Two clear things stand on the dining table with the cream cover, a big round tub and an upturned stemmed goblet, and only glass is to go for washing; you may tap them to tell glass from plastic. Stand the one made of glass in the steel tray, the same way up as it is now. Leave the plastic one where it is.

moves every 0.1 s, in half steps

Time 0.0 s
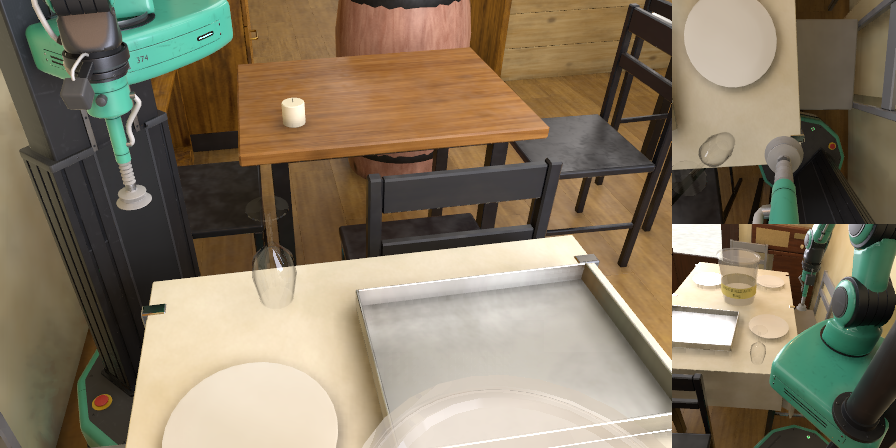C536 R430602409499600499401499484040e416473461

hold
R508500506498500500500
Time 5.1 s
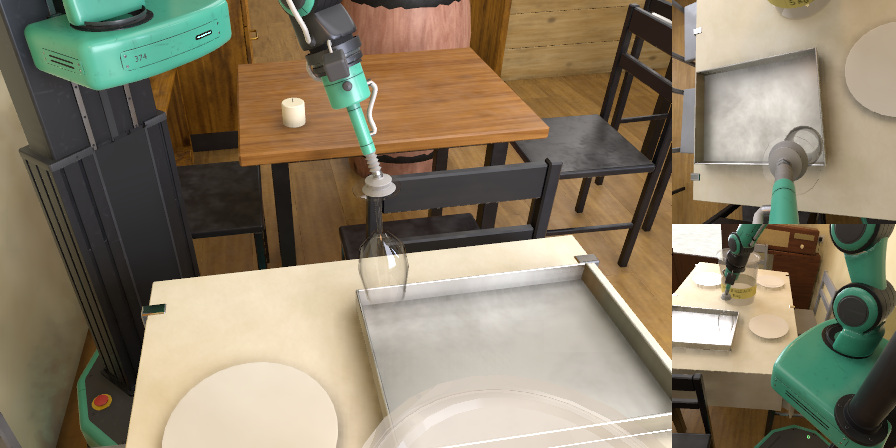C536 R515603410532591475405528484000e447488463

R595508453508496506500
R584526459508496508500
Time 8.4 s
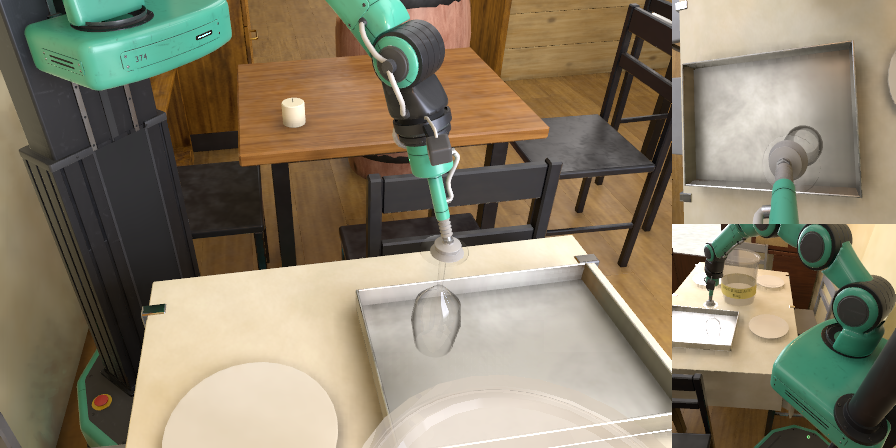C536 R534622400524595482404521483000e464515452

R500496496
R498486498
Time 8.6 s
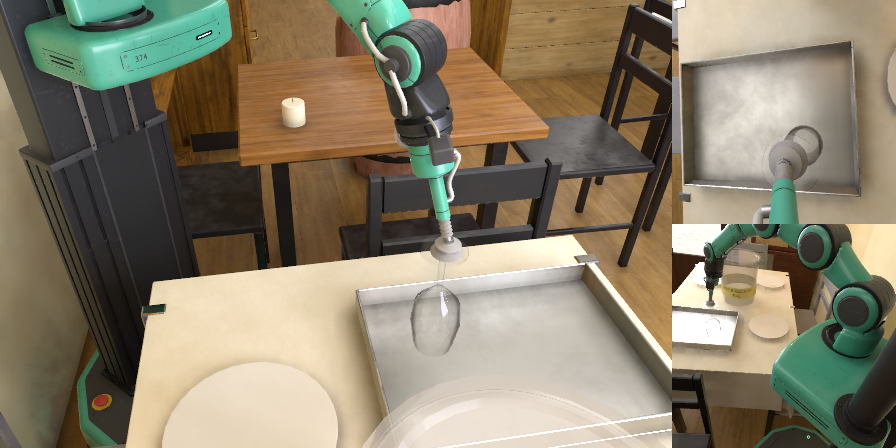C536 R534622400523596483404520483000e464516452

R494470502
R490458505
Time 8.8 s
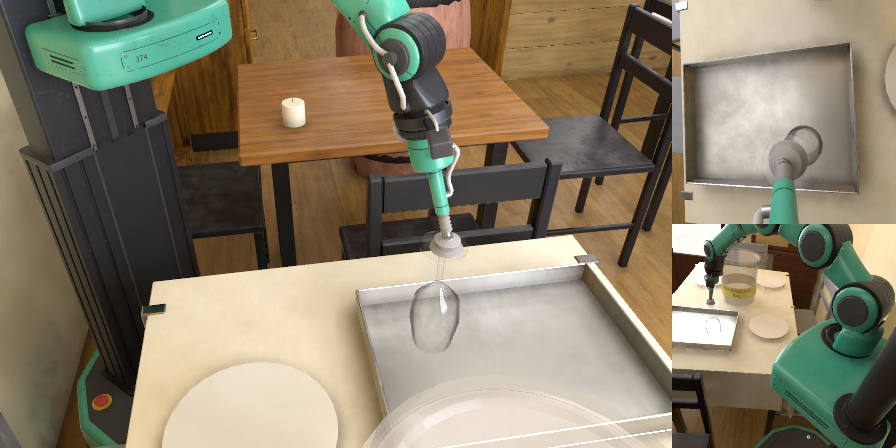C536 R534620400523596483404521483040e463513453

R481444511498500498500
R473432517496500496500
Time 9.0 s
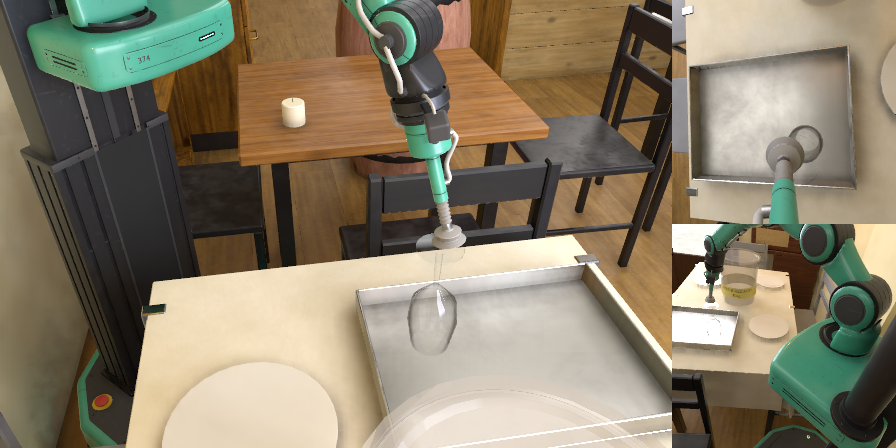C536 R533614401524595482404521483040e461506455

R469422520494500492500
R469424522495500490500
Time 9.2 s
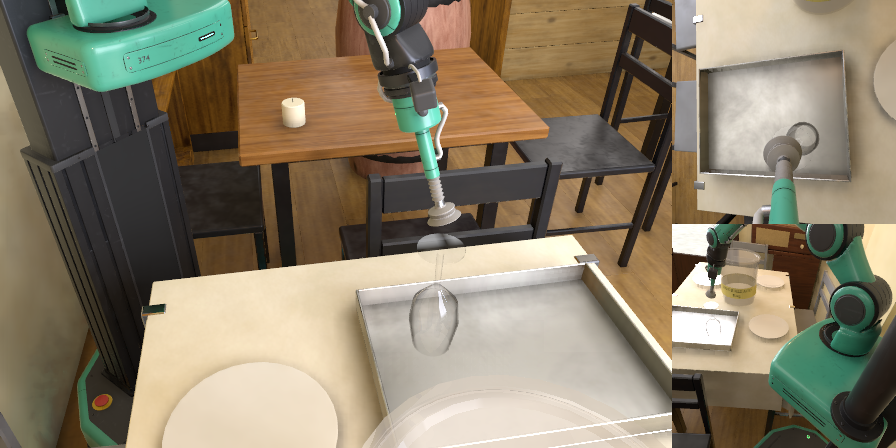C536 R530606403527594480404524483040e457498458

R473436517494500492500
R477450513494500492500
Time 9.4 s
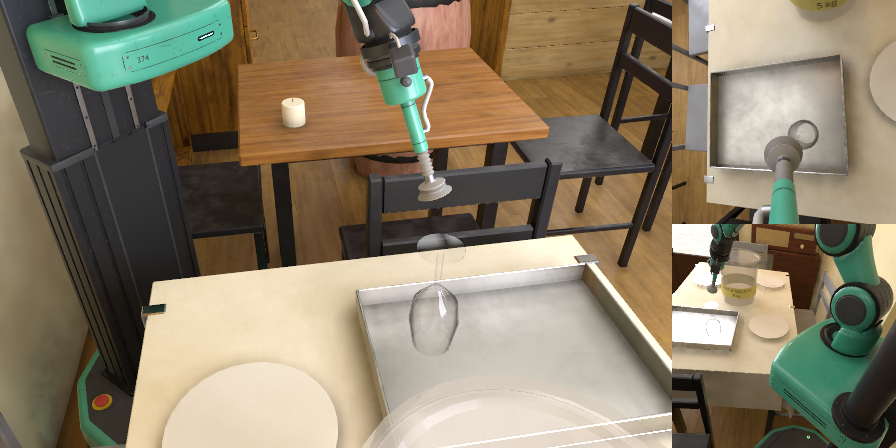C536 R527599405531593478405527482040e452492461

R483462509494500494500
R488472507496500494500
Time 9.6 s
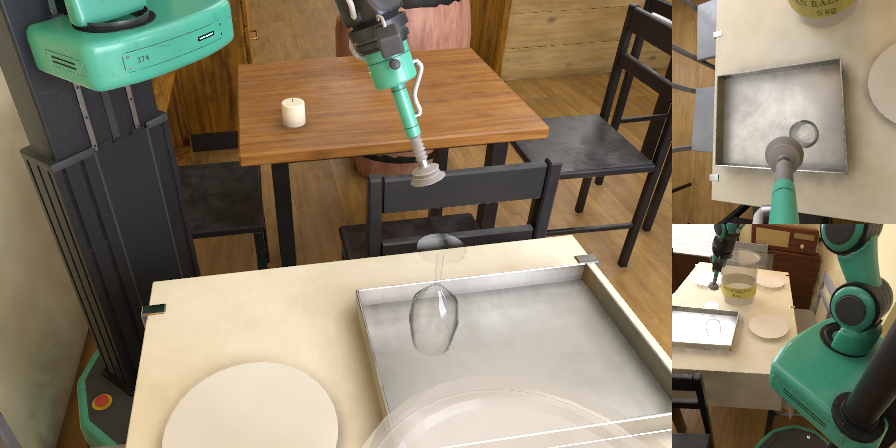C536 R525594406533591475406529481040e449488464

R492486504
hold
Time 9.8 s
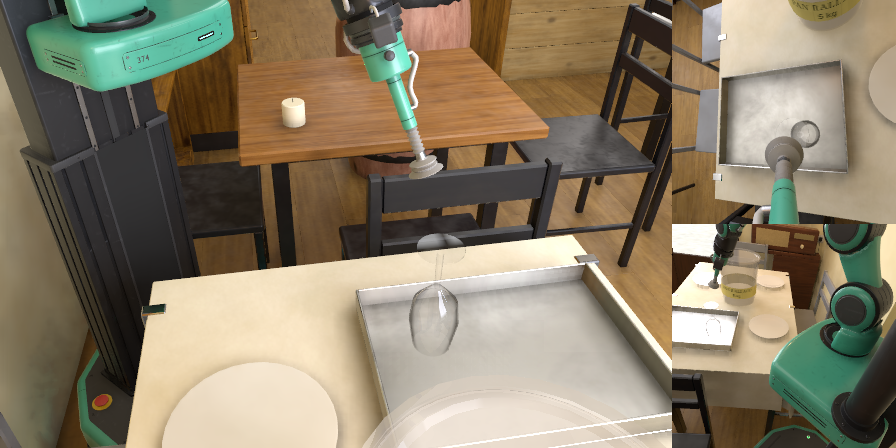C536 R525593407535590475407530481040e448486465

hold
hold
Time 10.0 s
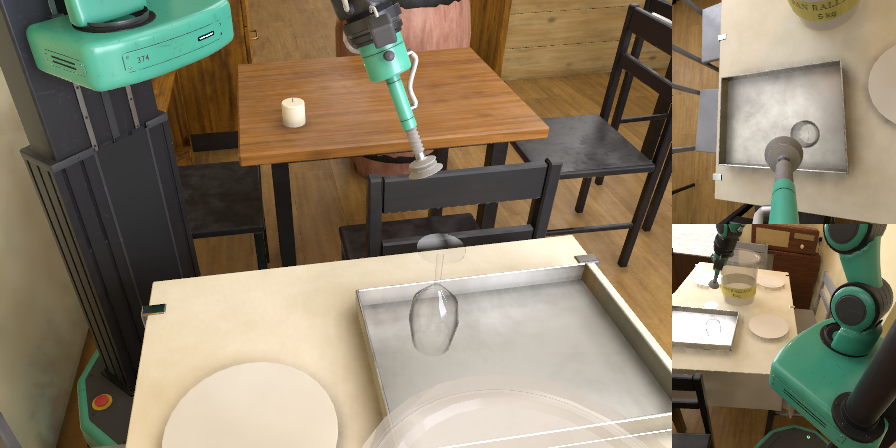C536 R525593407535590475407530481040e448486464

hold
hold
R496496502
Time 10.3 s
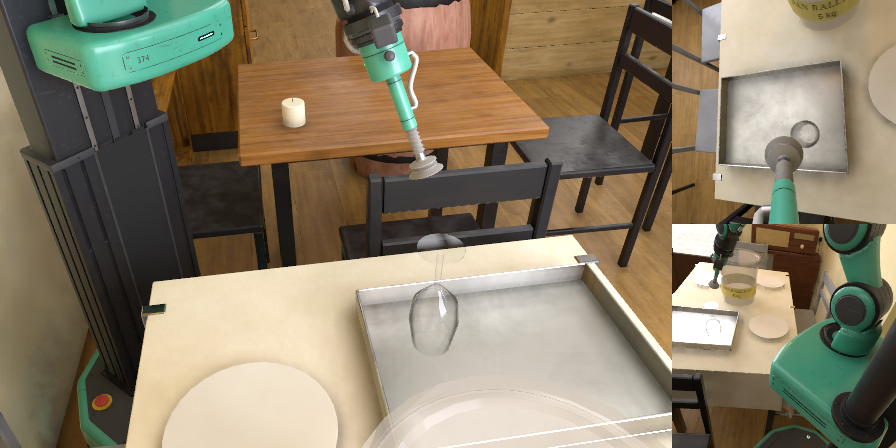C536 R525593407534590475407530481040e448486464

R494494504
hold
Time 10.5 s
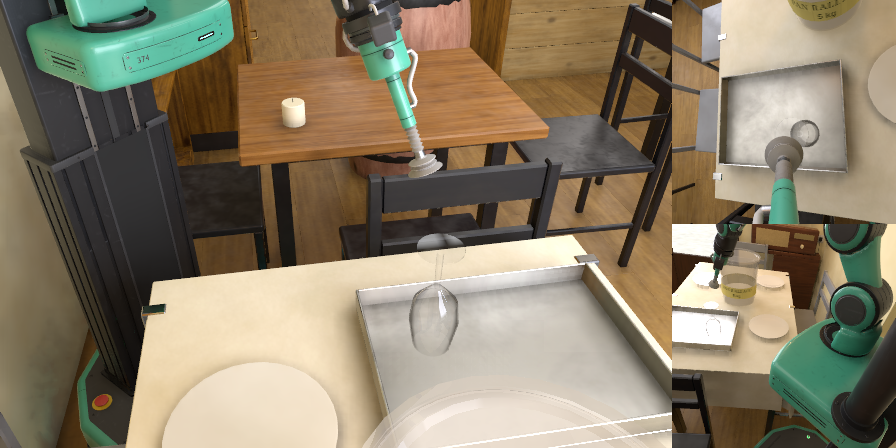C536 R525592407535590475407530481040e447486465

R494498500
hold
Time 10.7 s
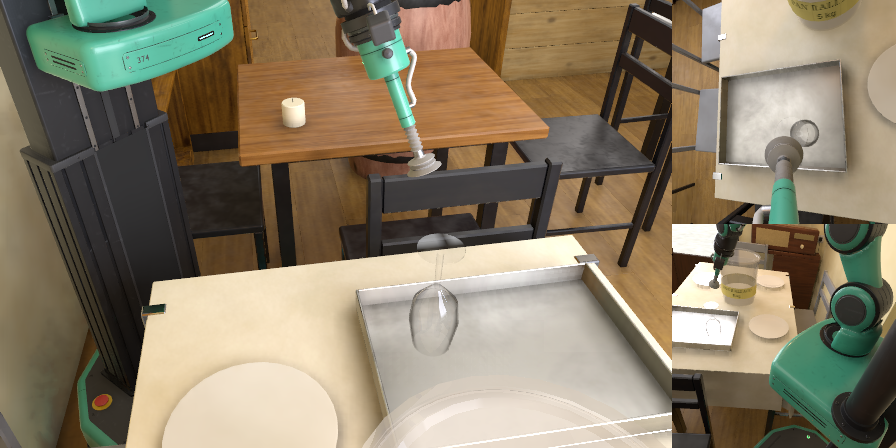C536 R524592408535590475407530481040e447486465

R496498500
hold
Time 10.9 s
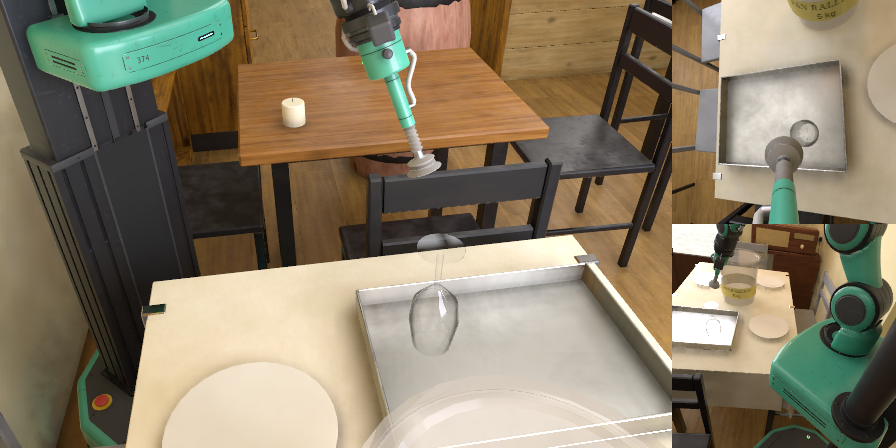C536 R524592407534590475407530481040e447486465

hold
hold
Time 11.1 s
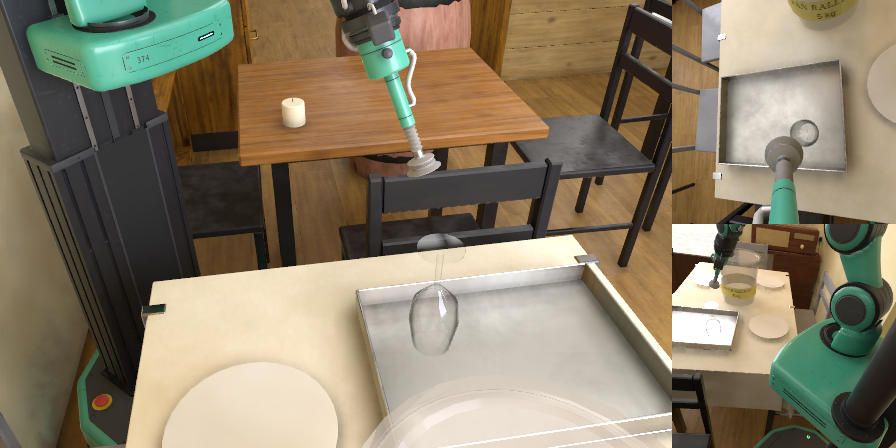C536 R524592408534590475407530481040e447486465

hold
hold
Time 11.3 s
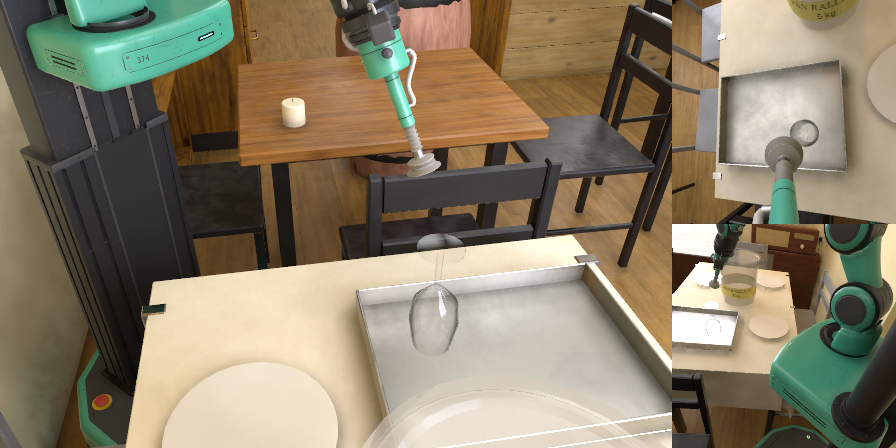C536 R524592408534590475407530481040e447486465

done
